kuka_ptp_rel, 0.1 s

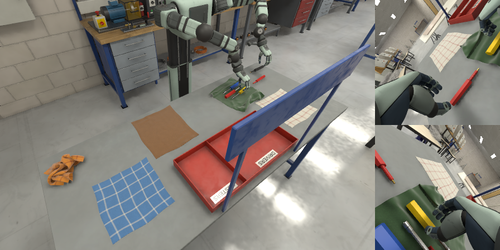R joints 88 -9 61 77 52 32 -16, 500 99 42, 0 0 -100, 98 21 0, 26, tips 13 20 105, 18 59 105, 4 59 106, -11 59 102. L joints 122 74 34 123 35 31 -54, 443 332 112, 0 0 -100, -100 -4 0, 30, tips 13 -18 105, 17 -60 105, 4 -61 105, -11 -61 102. Torso joints 837. Base. Camera 1146 -794 770, -57 39 -72, 58 82 -1

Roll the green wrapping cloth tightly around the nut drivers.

R: PTP_REL {A1 1.04, A2 1.49, A3 -0.34, A4 2.64, A5 -1.12, A6 0.02, A7 -1.04}
R: GRIP(26.2)
L: PTP_REL {A1 0.04, A2 0.39, A3 -0.19, A4 0.54, A5 -0.72, A6 -0.42, A7 -1.87}
L: GRIP(29.9)
